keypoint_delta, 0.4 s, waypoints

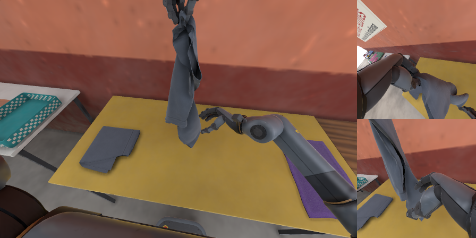R 106 429 353, -74 67 6, 7 -1 100, 63, tips 17 8 124, 27 86 125, 6 89 125, -16 90 121. L 16 86 439, 0 100 -1, 69 -1 -72, 0, tips 16 -43 122, 24 -58 125, 6 -57 124, -13 -51 121. Base. Head 9 49. Camera 963, 0 75 66, 100 0 0

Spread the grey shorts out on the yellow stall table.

R498499508487484496486483505t500498499i500502500r500498500 L501499499498500500500500501t504477489i498520491m500508496r500500500 B500500500 E500500
